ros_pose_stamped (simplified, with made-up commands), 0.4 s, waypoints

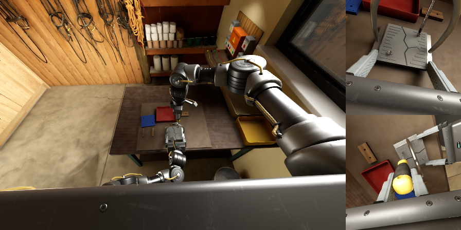R 542 -53 209, 0 0 -100, -98 18 0, 32. L 458 -34 34, 82 1 -57, 1 -100 0, 101. Base. Head -2 55. Camera 122 -3 818, 57 -2 -82, -4 -100 0
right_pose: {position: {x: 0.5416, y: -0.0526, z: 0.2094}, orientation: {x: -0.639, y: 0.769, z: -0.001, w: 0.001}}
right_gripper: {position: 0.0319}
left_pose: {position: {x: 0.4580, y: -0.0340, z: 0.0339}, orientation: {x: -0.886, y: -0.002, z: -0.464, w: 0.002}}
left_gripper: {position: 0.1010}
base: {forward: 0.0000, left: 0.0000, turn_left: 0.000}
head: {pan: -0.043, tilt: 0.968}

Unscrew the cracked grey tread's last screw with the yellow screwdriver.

right_pose: {position: {x: 0.5412, y: -0.0530, z: 0.2047}, orientation: {x: -0.639, y: 0.769, z: -0.001, w: 0.001}}
right_gripper: {position: 0.0003}
left_pose: {position: {x: 0.4577, y: -0.0339, z: 0.0339}, orientation: {x: -0.886, y: -0.002, z: -0.463, w: 0.002}}
left_gripper: {position: 0.0913}
